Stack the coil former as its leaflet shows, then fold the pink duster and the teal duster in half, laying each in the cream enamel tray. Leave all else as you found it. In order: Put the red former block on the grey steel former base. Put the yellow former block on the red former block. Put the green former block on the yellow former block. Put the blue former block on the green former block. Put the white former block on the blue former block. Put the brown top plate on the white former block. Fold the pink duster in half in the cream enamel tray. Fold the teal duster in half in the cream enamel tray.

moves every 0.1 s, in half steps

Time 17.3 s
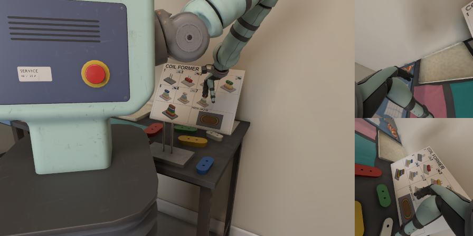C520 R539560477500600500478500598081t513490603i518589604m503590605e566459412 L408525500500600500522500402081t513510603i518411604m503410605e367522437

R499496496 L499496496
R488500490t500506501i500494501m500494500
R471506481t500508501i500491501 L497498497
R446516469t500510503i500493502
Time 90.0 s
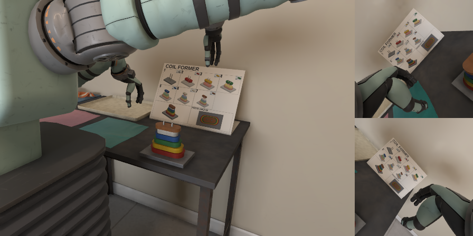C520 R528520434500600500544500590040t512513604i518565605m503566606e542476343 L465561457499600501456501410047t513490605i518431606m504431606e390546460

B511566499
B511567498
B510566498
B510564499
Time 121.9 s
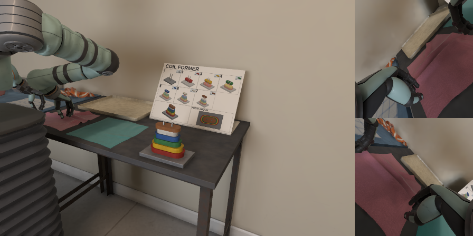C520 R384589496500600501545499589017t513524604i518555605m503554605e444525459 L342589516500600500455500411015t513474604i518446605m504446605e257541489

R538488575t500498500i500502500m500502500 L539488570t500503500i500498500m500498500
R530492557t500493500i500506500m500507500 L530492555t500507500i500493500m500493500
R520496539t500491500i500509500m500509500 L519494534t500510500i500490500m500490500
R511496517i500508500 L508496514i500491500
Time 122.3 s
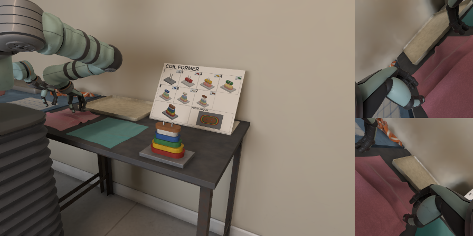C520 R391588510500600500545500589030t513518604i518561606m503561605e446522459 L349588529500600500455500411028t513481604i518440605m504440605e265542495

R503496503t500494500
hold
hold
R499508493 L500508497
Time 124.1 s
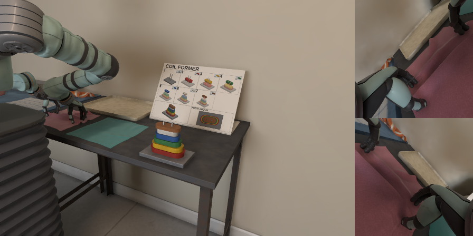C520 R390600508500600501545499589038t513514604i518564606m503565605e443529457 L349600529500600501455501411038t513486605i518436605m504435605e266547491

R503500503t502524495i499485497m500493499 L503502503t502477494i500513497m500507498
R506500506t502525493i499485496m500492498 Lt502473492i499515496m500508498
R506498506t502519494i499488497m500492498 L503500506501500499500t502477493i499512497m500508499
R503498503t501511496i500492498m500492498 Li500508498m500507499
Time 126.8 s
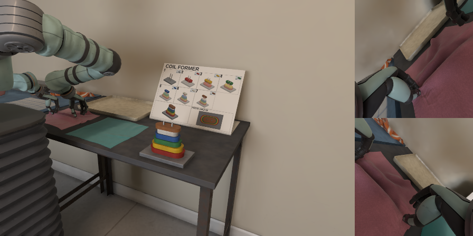C520 R391593510500600501545499589027t513519604i518559605m503559605e445525458 L350600531501600502455502411000t513464602i516454604m503452604e267547492

R500488497t500490500i500511500m500511500 Li501512495
R500492497t500489500i500511500m500511500
Lm501506498
R501496499
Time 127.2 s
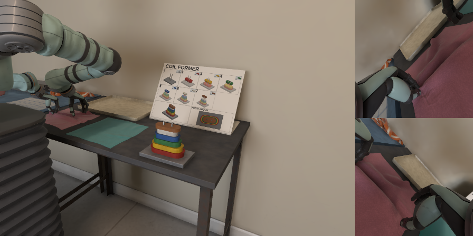C520 R391592510500600501545499589047t513510605i518569605m503569605e445525458 L350600531501600502455502411000t514464602i518455604m503453604e267547492

Lt502482492
Ri500501500 Li499512495
L500498497
hold
Lm500506497
Lt502482491i499513494
hold
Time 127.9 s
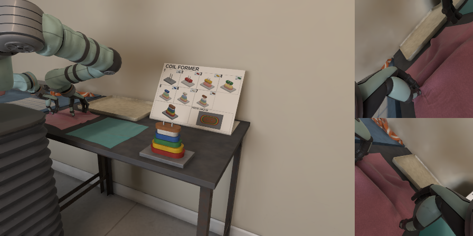C520 R391592511500600501545499589050t513508605i518571605m503570605e445525458 L350600531501600502455502411000t514463603i517454604m504453604e266547492

R500504497 Lm500506498
R499514496 Lt502482491
R499524496
R499534496
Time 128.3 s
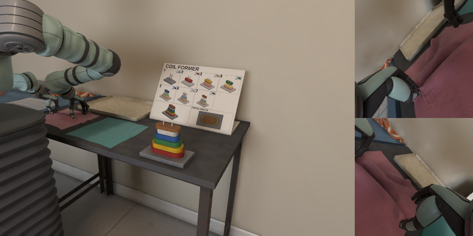C520 R391595510500600501545499589050t513508605i518571605m503570605e444527458 L350600531501600502455502411000t513463603i514454604m503453604e266547492

R499530496
R500516497e493504501
R500506497
hold
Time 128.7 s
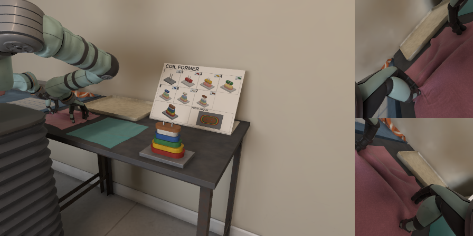C520 R390600510500600501545499589050t513508605i518571605m503570605e443529458 L350600531501600502455502411000t513463603i514454604m503453604e266547492

hold
hold
R501500499501500499500t500503500i500497500m500497500
Rt500505500i500495500m500495500
Rm500495500
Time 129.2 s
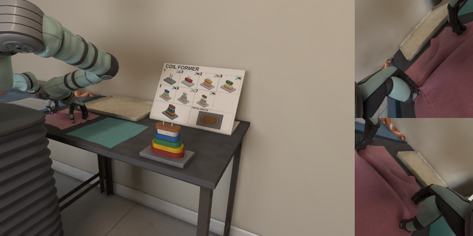C520 R390600510501600501545499589048t513508605i518568605m503568605e443529458 L350600531501600502455502411000t513463603i514454604m503453604e266547492

Ri500495500m500495500
Ri500495500m500495500
Ri500495500m500495500
Rt501500500i500495500m500495500
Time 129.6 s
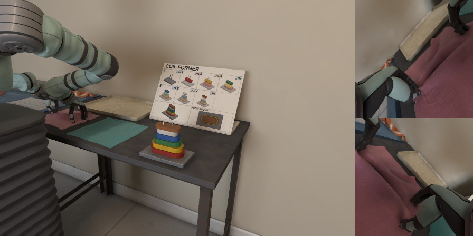C520 R390600510501600501545499589042t512509605i518563605m503563605e443529458 L350600531501600502455502411000t513463603i514454604m503453604e267547492

Ri500495500m500495500
Ri500495500m500495500
Rt500501500i500495500m500495500
Ri500494500m500494500
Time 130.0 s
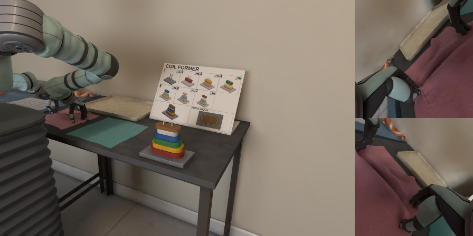C520 R391600510501600501545499589038t513507605i518558606m503558606e443529458 L350600531501600502455502411000t513463603i514454604m503453604e267547492

Rt500501500i500494500m500494500
Ri500494500m500494500
Ri500494500m500499499
Ri500494500
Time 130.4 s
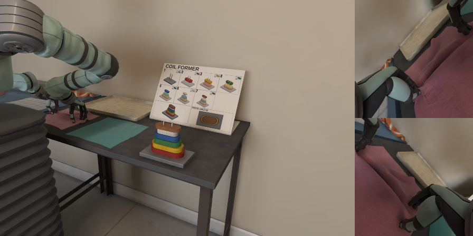C520 R391600511501600502545498589033t513508605i518551606m503556606e443529458 L350600531501600502455502411000t513463603i514454604m503453604e267547492

Ri500493500
Rt500503500i500496499m500499500
Rt500513499i499491496m500496499
Rt501523497i499485494m500492498
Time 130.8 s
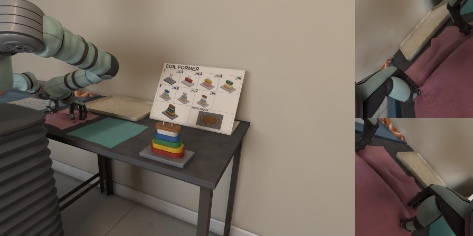C520 R391600510501600502545498589028t513511605i518549606m503555605e443529458 L350600531501600502455502411000t513463603i514454604m503453604e267547492

Rt502527494i499481492m500490497
Rt502525493m500491497
Rt502517494i499490496m501492498
Ri500489496
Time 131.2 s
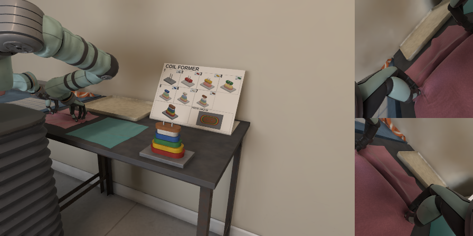C520 R391600510501600501545499589003t513526603i515538603m503544602e442529458 L350600531501600502455502411000t513463603i514454604m503454604e267547492

Rt502517495i500487495m500496500
Rt502518494i498487494m500495500
Rt502520493i497487493m500494499
Rt502523492m500493498
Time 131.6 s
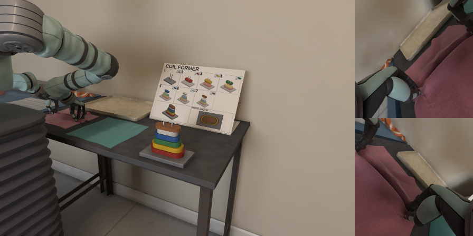C520 R391600510501600501545499589002t513524604i518536603m504541603e443529458 L350600531501600502455502411000t513463603i514454604m503453604e266547492

Rm500493498
hold
Rt502524491m501493497
Rt502525491
hold
R500498497m501493497 L501496499
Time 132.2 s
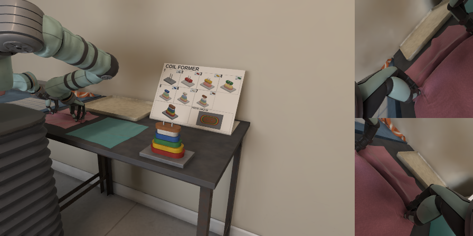C520 R391600510501600501545499589000t514525604i518537604m503539604e443529458 L350600531501600502455502411000t513463603i514454604m503453604e267547492

R502492496 L501490499
R502482496i497486492 L501480499
R501468499t502526490m502493496 L502468496m501505498
R500462497 L502464496
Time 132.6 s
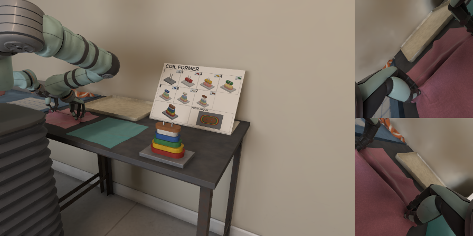C520 R391596510501600501545499589000t514525604i518537604m503539605e444527458 L350596531501600502455502411000t513463603i514454604m503455604e266546493

R500468497 L500468497
R500480497 L499478499
Rm500492496
L501496499
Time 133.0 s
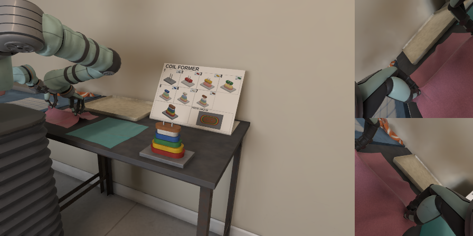C520 R391592510501600501545498589000t514525604i518537604m504539605e445525458 L350592531501600502455502411000t513463603i514454604m504455604e265544494

R500496497
R500496497
R500492497 L502492496
R499482499 L502482496
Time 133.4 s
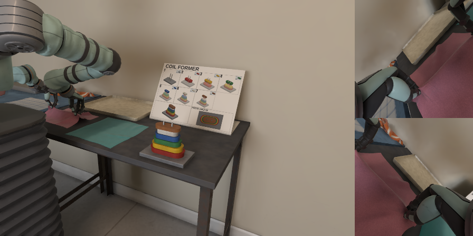C520 R391592510501600501545499589000t514525604i518537604m505539605e445525458 L350591531501600502455502411000t513463603i514454604m504455604e266544494

R499464499 L503464497
R499444499 L504442496
R500426500e510454510 L506424497
R501412501503500500500e511442512 L507414499
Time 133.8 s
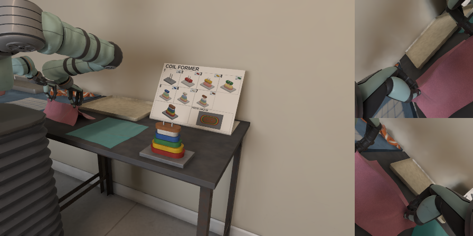C520 R390580510501600501545498589000t514525604i518537604m505539605e446518460 L351580530501600502455502411000t513463603i514454604m504455604e266540497

R512412510504500499500 L515412507504500499500
R526422522507500496500 L529422522510500496500
R544440538514500492500 L546438537513500493500
R564456553520500489500 L562454551519500491500
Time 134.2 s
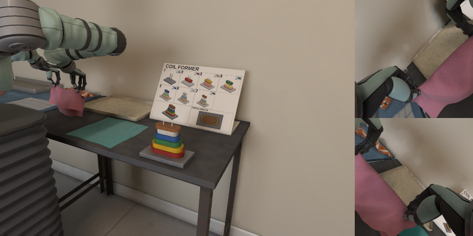C520 R396564516504600508544491589000t514525604i518537604m505539605e451508460 L357564536504600508455509411000t513463603i514454604m504455604e271535504

R576470563524500488500 L576468563524500488500
R582480569527500488500 L582480569527500485500e567516522
R583488570527500488500 L584488571529500487500e569514517
R584496571529500487500 L584494571529500487500e572514515
